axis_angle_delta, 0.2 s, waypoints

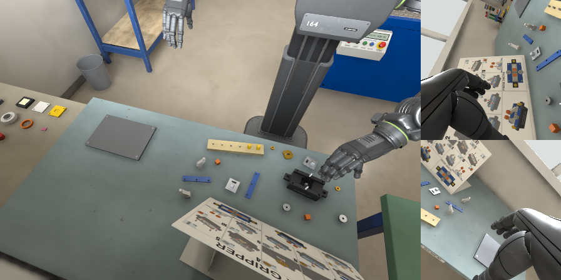R 349 -421 320, 0 0 -100, 100 0 0, 81, tips 13 -10 103, 18 89 104, 3 90 105, -11 90 102, -24 88 86. L 595 65 189, 52 -3 -86, -33 91 -23, 81, tips 13 10 103, 18 -89 104, 3 -90 105, -11 -90 102, -24 -88 86. Base. Camera 894 -164 677, -52 -18 -84, -30 95 -1

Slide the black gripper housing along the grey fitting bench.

right position: 0.0 0.0 0.0; rotation: -0.21 0.97 -0.08 0.1
left position: -3.7 4.7 -5.6; rotation: -0.15 0.71 0.68 33.6; thumb: 0.0 0.0 0.0; index: 0.0 0.0 0.0; middle: 0.0 0.0 0.0; little: 0.0 0.0 0.0
base: 0.0 0.0 0.0
